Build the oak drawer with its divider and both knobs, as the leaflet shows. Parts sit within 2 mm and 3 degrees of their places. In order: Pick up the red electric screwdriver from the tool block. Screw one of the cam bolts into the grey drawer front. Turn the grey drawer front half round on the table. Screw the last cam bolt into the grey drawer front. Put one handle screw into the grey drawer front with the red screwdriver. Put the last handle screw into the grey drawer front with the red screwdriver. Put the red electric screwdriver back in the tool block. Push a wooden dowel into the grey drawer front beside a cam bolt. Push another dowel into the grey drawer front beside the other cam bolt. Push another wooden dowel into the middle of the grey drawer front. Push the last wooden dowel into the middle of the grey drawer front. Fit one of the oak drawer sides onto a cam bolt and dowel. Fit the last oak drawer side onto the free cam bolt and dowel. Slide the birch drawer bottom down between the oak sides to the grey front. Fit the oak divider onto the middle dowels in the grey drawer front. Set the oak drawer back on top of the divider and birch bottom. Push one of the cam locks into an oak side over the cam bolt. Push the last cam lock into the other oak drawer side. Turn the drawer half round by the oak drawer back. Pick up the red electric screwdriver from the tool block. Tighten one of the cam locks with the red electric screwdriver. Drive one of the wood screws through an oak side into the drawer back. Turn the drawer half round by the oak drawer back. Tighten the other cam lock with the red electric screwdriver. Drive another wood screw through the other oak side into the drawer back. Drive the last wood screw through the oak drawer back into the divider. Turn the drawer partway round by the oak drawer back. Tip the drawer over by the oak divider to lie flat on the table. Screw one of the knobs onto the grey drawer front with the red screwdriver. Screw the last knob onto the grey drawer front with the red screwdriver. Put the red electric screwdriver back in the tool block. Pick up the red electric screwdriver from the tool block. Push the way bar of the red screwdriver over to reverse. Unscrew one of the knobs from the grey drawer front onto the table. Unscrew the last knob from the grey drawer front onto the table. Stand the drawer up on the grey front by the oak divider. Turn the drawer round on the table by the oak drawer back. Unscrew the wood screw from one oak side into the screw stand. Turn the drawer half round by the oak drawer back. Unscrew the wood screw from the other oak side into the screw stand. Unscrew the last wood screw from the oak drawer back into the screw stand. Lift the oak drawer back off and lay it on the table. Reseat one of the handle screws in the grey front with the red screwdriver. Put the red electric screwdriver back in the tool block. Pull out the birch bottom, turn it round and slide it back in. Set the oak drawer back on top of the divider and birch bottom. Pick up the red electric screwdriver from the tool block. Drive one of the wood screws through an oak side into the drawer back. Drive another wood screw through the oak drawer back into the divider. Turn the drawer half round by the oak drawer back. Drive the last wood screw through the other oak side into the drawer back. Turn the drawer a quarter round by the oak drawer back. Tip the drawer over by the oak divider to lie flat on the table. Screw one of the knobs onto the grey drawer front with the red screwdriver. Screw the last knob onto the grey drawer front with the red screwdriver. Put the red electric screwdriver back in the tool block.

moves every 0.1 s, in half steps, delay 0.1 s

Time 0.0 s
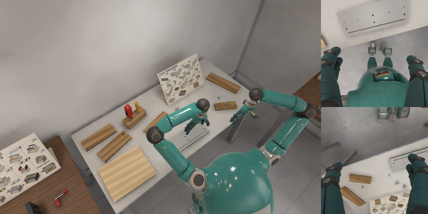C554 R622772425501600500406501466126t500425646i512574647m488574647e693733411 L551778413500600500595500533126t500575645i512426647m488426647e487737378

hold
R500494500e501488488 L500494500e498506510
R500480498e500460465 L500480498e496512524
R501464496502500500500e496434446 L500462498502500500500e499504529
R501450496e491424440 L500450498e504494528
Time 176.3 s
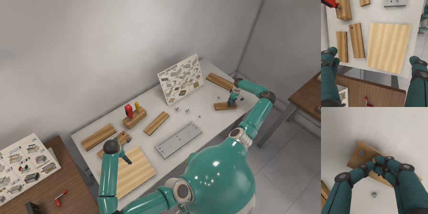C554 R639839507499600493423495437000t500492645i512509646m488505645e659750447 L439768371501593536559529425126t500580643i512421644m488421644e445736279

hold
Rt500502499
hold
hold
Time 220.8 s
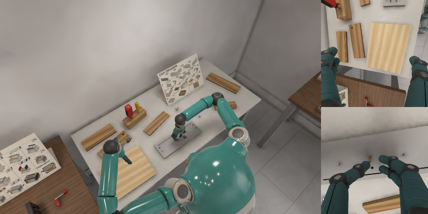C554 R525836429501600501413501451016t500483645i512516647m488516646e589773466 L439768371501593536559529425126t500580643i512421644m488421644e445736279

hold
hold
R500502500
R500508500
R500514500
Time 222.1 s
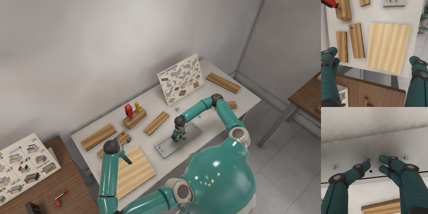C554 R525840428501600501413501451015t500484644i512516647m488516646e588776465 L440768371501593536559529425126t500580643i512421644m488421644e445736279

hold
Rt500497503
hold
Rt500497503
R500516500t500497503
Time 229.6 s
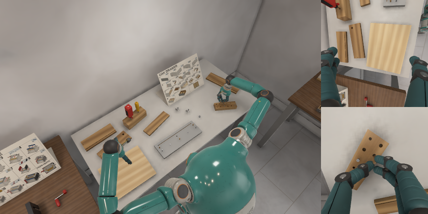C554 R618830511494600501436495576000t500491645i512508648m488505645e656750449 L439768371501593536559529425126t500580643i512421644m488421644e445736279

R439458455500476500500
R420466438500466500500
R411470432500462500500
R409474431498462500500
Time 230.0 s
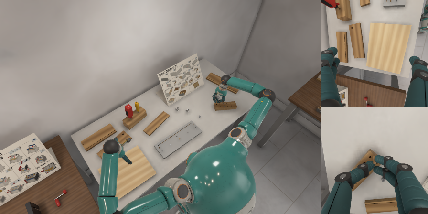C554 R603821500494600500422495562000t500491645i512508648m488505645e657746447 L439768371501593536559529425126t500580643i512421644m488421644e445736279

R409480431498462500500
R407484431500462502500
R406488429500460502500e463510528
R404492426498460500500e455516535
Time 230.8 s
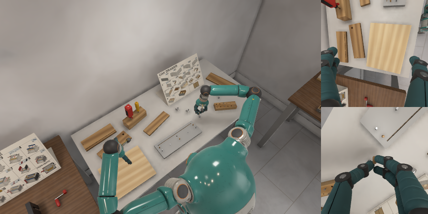C554 R564817470495600497400495508000t500491645i512508648m488505645e642753459 L439768371501593536559529425126t500580643i512421644m488421644e445736279

R406522429498460501500
R408528429500462502500
R410532430500462500500e398534521
R411534432500462500500
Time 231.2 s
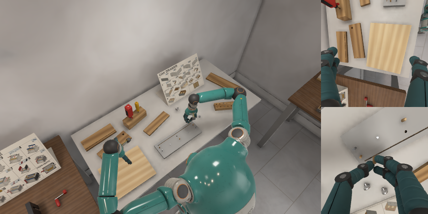C554 R543823454496600495402495479000t500491645i512508648m488505645e622762466 L439768371501593536559529425126t500580643i512421644m488421644e445736279

R415534435500464502500
R422534439500468502500
R441526453500476500500
R465516473500484500500
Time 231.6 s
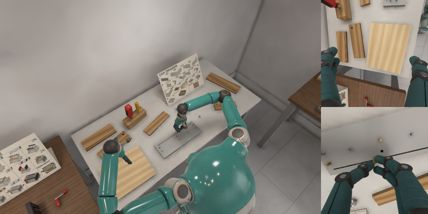C554 R526830441498600494411495455000t500491645i512508648m488505645e600769468 L439768371501593536559529425126t500580643i512421644m488421644e445736279

R484508488
hold
hold
hold
R500512500
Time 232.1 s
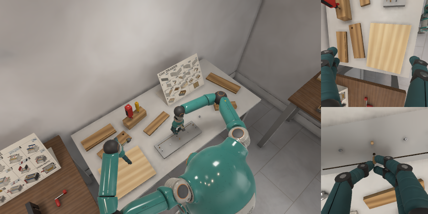C554 R523831438498600494413495451000t500491645i512508648m488505645e594771467 L439768371501593536559529425126t500580643i512421644m488421644e445736279

R500524500500500498500
R498530500
R498526500502500499500
R500516500500500498500
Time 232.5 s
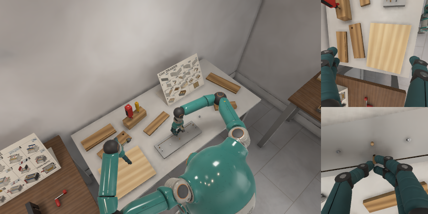C554 R523835438499600494413496451000t500491645i512508648m488505645e593774467 L439768371501593536559529425126t500580643i512421644m488421644e445736279

R500506500500500498500
hold
hold
hold
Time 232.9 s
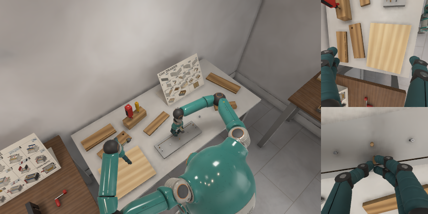C554 R523838438500600495413498451000t500491645i512508648m488505645e592775466 L439768371501593536559529425126t500580643i512421644m488421644e445736279

R500502500
hold
R500504500
R500504502
R498504501
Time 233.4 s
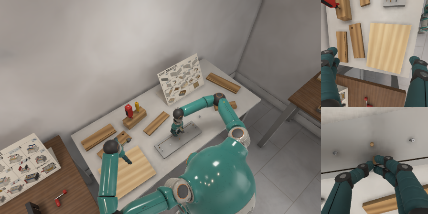C554 R522838438500600495413498451000t500491645i512508648m488505645e592775466 L439768371501593536559529425126t500580643i512421644m488421644e445736279

R498504501
R500504502
R500504502
R500504502
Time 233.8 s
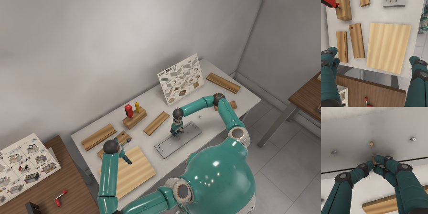C554 R522839439500600495413498451000t500491645i512508648m488505645e592775466 L439768371501593536559529425126t500580643i512421644m488421644e445736279

R500504500
R500504500
R500504500
R500506500
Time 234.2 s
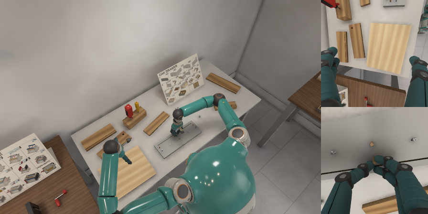C554 R522840439500600495413498451000t500491645i512508648m488505645e592776466 L439768371501593536559529425126t500580643i512421644m488421644e445736279

R500500500
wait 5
Rt500502499i500495498
Rt500501500i500499500
Rt500499500i500501500m500501500
Rt500498500i500503500m500503500
Rt500496499i500504499m500505500
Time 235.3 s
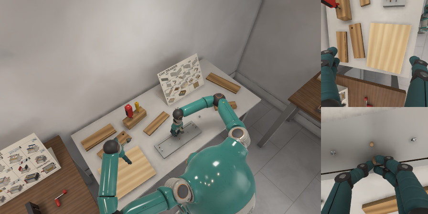C554 R522840439500600495413498451000t500490646i512509648m488505645e592776466 L439768371501593536559529425126t500580643i512421644m488421644e445736279

Rt500493500i500508500m500508501
Ri500507499m500508501
Ri500504499m500506501
Rt500498500m500504501
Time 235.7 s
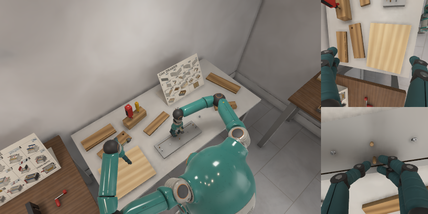C554 R522840439500600495413498451012t500484646i512516647m488512645e592776466 L439768371501593536559529425126t500580643i512421644m488421644e445736279

hold
Rm500502501
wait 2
R498490500
R498480500
R495480495502500500500
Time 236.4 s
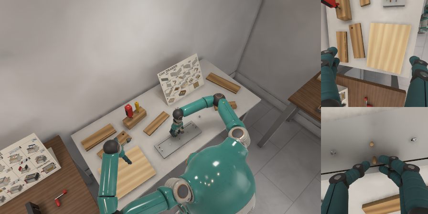C554 R522839439500600495413498451017t500482646i512517646m488516647e592776466 L439768371501593536559529425126t500580643i512421644m488421644e445736279

R491486488506500499500
R488494483506500499500
R488500483506500501500
R493502488504500501500
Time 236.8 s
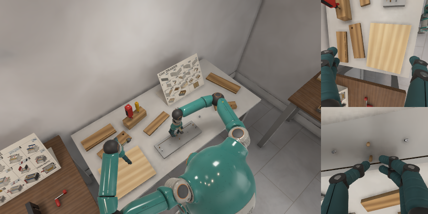C554 R521836437500600498413499451017t500482646i512517646m488516647e589774466 L439768371501593536559529425126t500580643i512421644m488421644e445736279

hold
hold
hold
R500502500
R500508500
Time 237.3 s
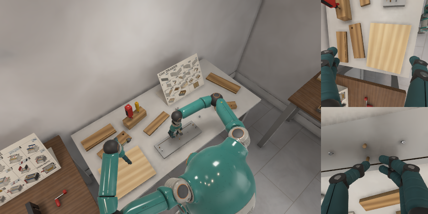C554 R519836435500600500413500451017t500482646i512517646m488516647e587774465 L439768371501593536559529425126t500580643i512421644m488421644e445736279

R500514500
R500514500
R500516500
R500520500
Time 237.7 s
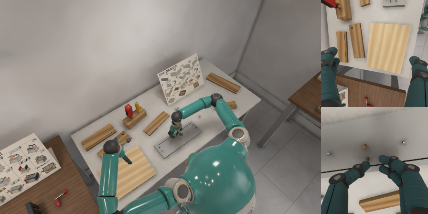C554 R519838435500600500413500451017t500483645i512517646m488516647e587775465 L440768371501593536559529425126t500580643i512421644m488421644e445736279

R500522500
R498524500
R498526500
R498526500t500499502
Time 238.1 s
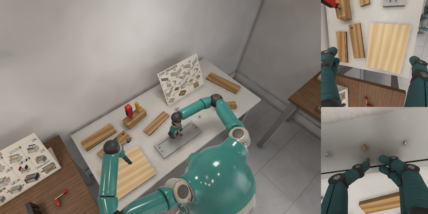C554 R519839435500600501413500451017t500483644i512517646m488516647e587776465 L440768371501593536559529425126t500580643i512421644m488421644e445736279

R500526500
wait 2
R498524500t500499503
Lt500499501i500502501m500502501
Rt500498503 Lt500497502i500503502m500503502
Lt500496502i500505502m500505502
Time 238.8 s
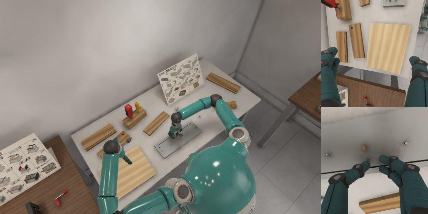C554 R519840435501600501413501451016t500483645i512517646m488516647e587776465 L440768371501593536559529425126t500580643i512421644m488421644e445736279

Lt500496502
hold
Rt500498503
hold
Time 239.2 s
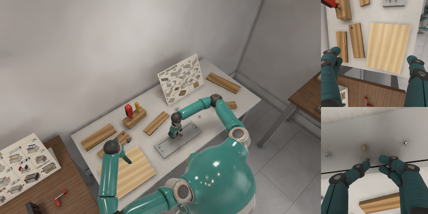C554 R519839435501600501413501451016t500483645i512517646m488516647e587776465 L440768371501593536559529425126t500575645i512426646m488426646e445736279

hold
R500514500
R500500500
R505472503
R514440509499500504500t500498501
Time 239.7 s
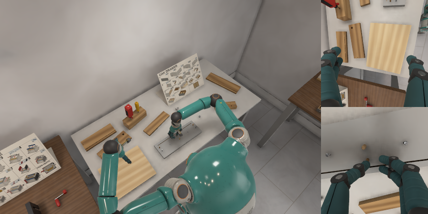C554 R519839435501600500413501451017t500482647i512517646m488516647e587776465 L439768371501593536559529425126t500575645i512426646m488426646e445736279

R530420521500500508500t500500499
R548420532502500511500t500501498
R560420541502500511500
R565420546504500511500
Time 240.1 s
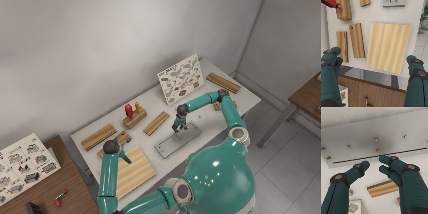C554 R525824439495600501413496451018t500482647i512517646m488516647e597768468 L439767371501593537559529425126t500575645i512426646m488426646e445736279

R567420547503500513500
R570420545501500513500e608446484
R570422545501500513500e607446474
R567420547503500513500e603448465
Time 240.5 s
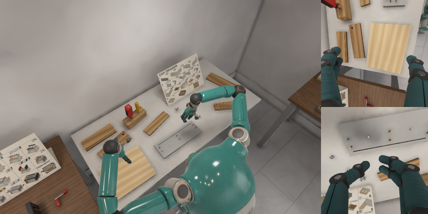C554 R542804450484599503414488451017t500482646i512517646m488516647e620756467 L439768371501593536559529425126t500575645i512426646m488426646e445736279

R567420547504500511500e598452459
R567422547502500511500
R569422547501500513500
R567422547503500513500
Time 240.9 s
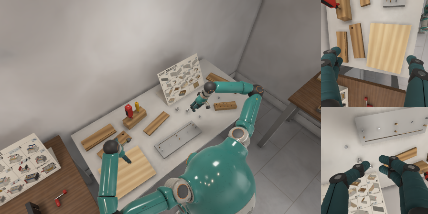C554 R556786460475597505415481450017t500482646i512517646m488516647e641746457 L439768371501593537559529425126t500575645i512426646m488426646e445736279

R566422544503500513500
R560430541502500511500
R544450531503500507500
R526470519501500504500
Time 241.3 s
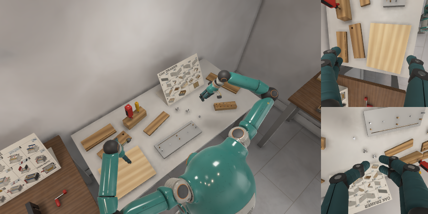C554 R568772468466594507417474450017t500482646i512517646m488516647e656739445 L439768371501593537559529425126t500575645i512426646m488426646e445736279

R510488509
hold
hold
R500500500
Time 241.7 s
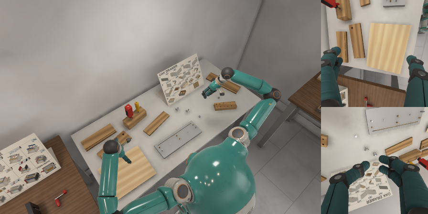C554 R572768471464593508418473449017t500482646i512517646m488516647e659737442 L439768371501593536559529425126t500575645i512426646m488426646e445736279

R500500500
B501501497
B503506490
B506512479
B509518467
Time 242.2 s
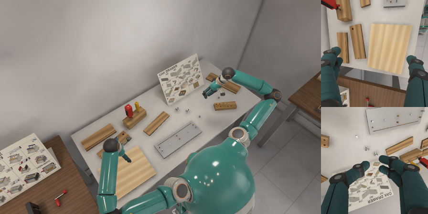C554 R573768471464593508417473451017t500482646i512517646m488516647e659737441 L439767374502593536557529423126t500575645i512426646m488426646e443736280

B512523457
B514527449
B517531442
B518533438
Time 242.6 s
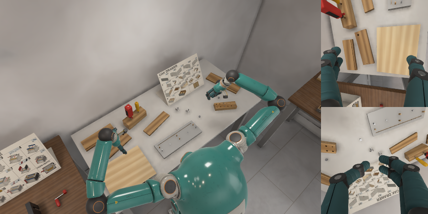C554 R578768468466593513412473461017t500482646i512517646m488516647e660737428 L434768387506593536548529417126t500575645i512426646m488426646e426736294

B519534436
B519534436
B518533438
B517531441
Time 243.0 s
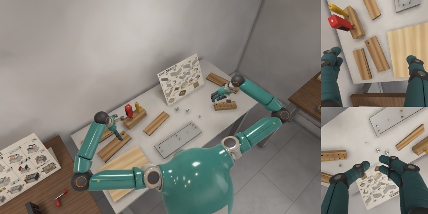C554 R586768461469593520406473480017t500482646i512517646m488516647e659737407 L428768412514593534530529409126t500575645i512426646m488426646e404736320

B515528446
B513524454
B510519464
B507513475
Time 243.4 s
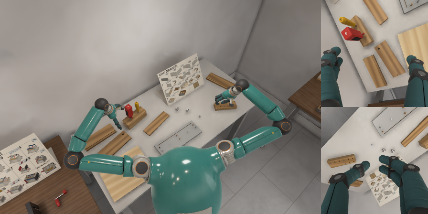C554 R591768455472593524404473494017t500482646i512517646m488516647e655737389 L428768430518593531517528406126t500575645i512426646m488426646e390736345

B504507486
hold
hold
hold
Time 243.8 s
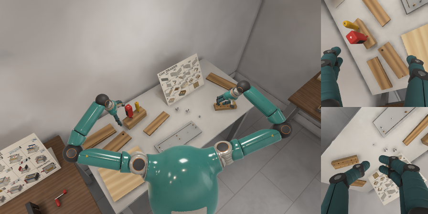C554 R593768454474593525404473499017t500482646i512517646m488516647e653737384 L429768436520593530512528405126t500575645i512426646m488426646e386736354

hold
hold
L494508501500508502500t500497500i500504500m500504500
L485516501501518504500t500490500i500506500m500506500
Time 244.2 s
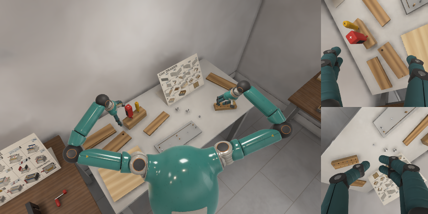C554 R593768454474593525404473499017t500482646i512517646m488516647e654737384 L429768436520593531512529405126t500575646i512426646m488426646e386736353

L473530502503534507500t500492500
L462542503502548509500t500497500i500505500m500505500
L457548506502556509500t500499500i500504500m500504500
L455550506504558509500t500498501i500504501m500504501
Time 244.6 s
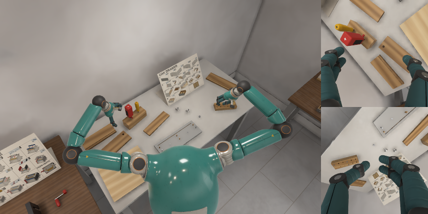C554 R593768453473593525404473499017t500482646i512517646m488516647e653737384 L422775436523594526483530406116t500567646i512434647m488434647e386737352

L456550504504558511500t500482503i500514503m500514503
L454550504503560513500t500498501i500503501m500503501
L454550506504560511500t500486501i500512501m500512501
L455550506504560511500t500508497i500494498m500494498
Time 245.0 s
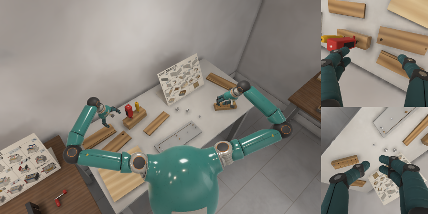C554 R593768453473593525404473499017t500482646i512517646m488516647e653737384 L413786437525595517443529423099t500559648i512442649m488442649e385738353

L455552506504560511500
L456550504504560511500
L456550504504560511500i500496499m500496499
L456548504504558511500t500501500
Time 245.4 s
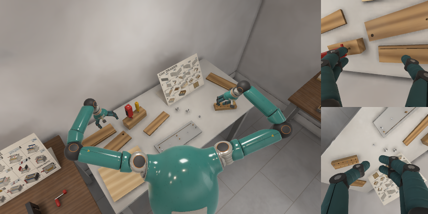C554 R593768453474593525404473499017t500482646i512517646m488516647e653737384 L403797438523597509414525456110t500565645i512437647m488437647e386739357

L456550504503558513500
L456550504505558514500e505498524
L455550506506560512500
L457548506504560511500
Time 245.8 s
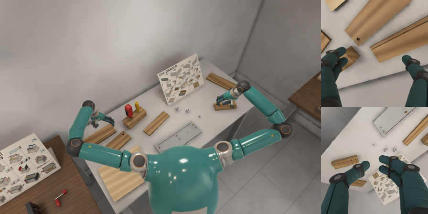C554 R593768454474593525404473499017t500482646i512517646m488516647e653737385 L393808439517598503402517498111t500565646i512437647m488437647e386739363

L456552504502560511500
L456552504504560511500
L456550504506560512500
L456550502504560511500
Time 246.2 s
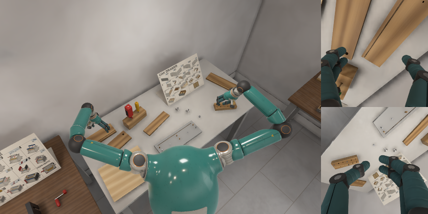C554 R593768454474593525404473499017t500482646i512517646m488516647e653738385 L384819440510600499409509541111t500565646i512437647m488437647e387741368

L458548503504558511500
L462544503504552511500
L472532504502538509500
L483518502501524504500
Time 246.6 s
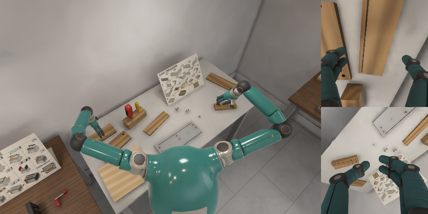C554 R593768454474593525404473499017t500482646i512517646m488516647e653738385 L376828441502600499430502571111t500565646i512436647m488437647e387744372

L492508500501512502500
hold
hold
hold
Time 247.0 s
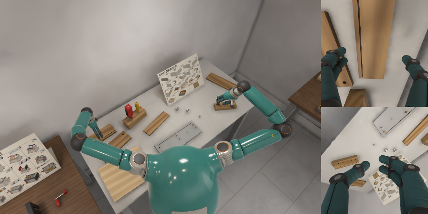C554 R593768453474593525404473499017t500482646i512517646m488516647e653738385 L373831441500600500438500579111t500565646i512436647m488437647e387744373

L500514498t500498500i500501500m500501500
L501530496
L501550494t500499500e503508515
L501560494
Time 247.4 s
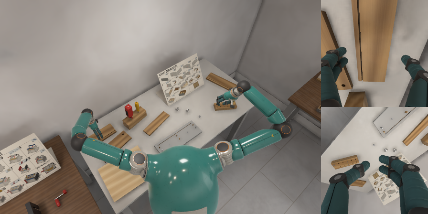C554 R593768453474593525404473499017t500482646i512517646m488516647e653738385 L374835441500600500438500578109t500564646i512437647m488437647e387745373

L501556494502498500500
L501546494
L500530498
L500518500
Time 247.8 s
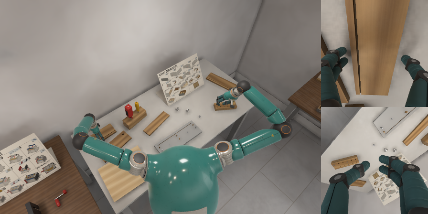C554 R593768453474593525404473499017t500482646i512517646m488516647e653737384 L374846439500600500437500578109t500564646i512437647m488437647e387748376

hold
L500502500
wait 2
Lt500492500i500508500m500508500
Lt500489500i500512500m500512500
